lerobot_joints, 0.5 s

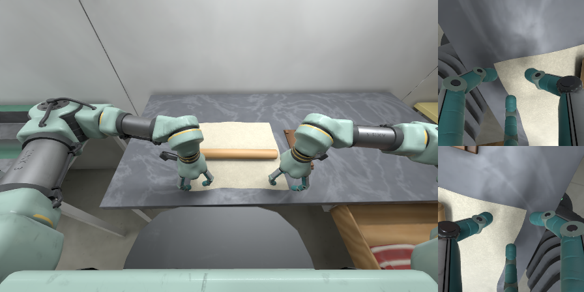R joints 83 55 -94 133 -133 104 62, 362 -232 897, 0 0 -100, -96 27 0, 59, tips 0 -38 147, 33 19 146, -32 18 147. L joints 84 28 -95 127 -133 105 81, 360 80 897, 0 0 -100, 97 24 0, 46, tips 0 31 147, 27 -15 146, -27 -16 146. Torso joints 368. Base. Head 0 50. Camera 103 -1 1398, 64 0 -77, 0 -100 0
{"right_j1.pos": 82.8, "right_j2.pos": 54.5, "right_j3.pos": -93.8, "right_j4.pos": 132.9, "right_j5.pos": -132.5, "right_j6.pos": 103.7, "right_j7.pos": 62.3, "right_grip.pos": 42, "right_thumb_x.pos": 0.0, "right_thumb_y.pos": -37.7, "right_thumb_z.pos": 146.7, "right_index_x.pos": 33.1, "right_index_y.pos": 19.1, "right_index_z.pos": 146.5, "right_middle_x.pos": -32.2, "right_middle_y.pos": 18.4, "right_middle_z.pos": 146.8, "left_j1.pos": 83.9, "left_j2.pos": 27.6, "left_j3.pos": -94.9, "left_j4.pos": 127.5, "left_j5.pos": -132.6, "left_j6.pos": 105.5, "left_j7.pos": 81.2, "left_grip.pos": 32, "left_thumb_x.pos": 0.0, "left_thumb_y.pos": 30.8, "left_thumb_z.pos": 146.8, "left_index_x.pos": 26.5, "left_index_y.pos": -15.5, "left_index_z.pos": 146.2, "left_middle_x.pos": -26.9, "left_middle_y.pos": -15.6, "left_middle_z.pos": 146.2, "t1.pos": 367.8, "forward.pos": 0.0, "left.pos": 0.0, "turn_left.pos": 0.0, "pan.pos": -0.1, "tilt.pos": 50.1}

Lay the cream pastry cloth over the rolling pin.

{"right_j1.pos": 81.1, "right_j2.pos": 53.9, "right_j3.pos": -96.4, "right_j4.pos": 131.3, "right_j5.pos": -133.8, "right_j6.pos": 100.4, "right_j7.pos": 63.4, "right_grip.pos": 30, "right_thumb_x.pos": 0.0, "right_thumb_y.pos": -28.2, "right_thumb_z.pos": 145.2, "right_index_x.pos": 23.7, "right_index_y.pos": 14.1, "right_index_z.pos": 145.4, "right_middle_x.pos": -21.6, "right_middle_y.pos": 12.4, "right_middle_z.pos": 144.7, "left_j1.pos": 81.5, "left_j2.pos": 27.8, "left_j3.pos": -96.8, "left_j4.pos": 126.4, "left_j5.pos": -135.2, "left_j6.pos": 103.8, "left_j7.pos": 81.2, "left_grip.pos": 33, "left_thumb_x.pos": 0.0, "left_thumb_y.pos": 31.2, "left_thumb_z.pos": 147.1, "left_index_x.pos": 26.8, "left_index_y.pos": -15.8, "left_index_z.pos": 146.3, "left_middle_x.pos": -27.3, "left_middle_y.pos": -15.5, "left_middle_z.pos": 146.1, "t1.pos": 368.0, "forward.pos": 0.0, "left.pos": 0.1, "turn_left.pos": 0.0, "pan.pos": -0.1, "tilt.pos": 50.1}
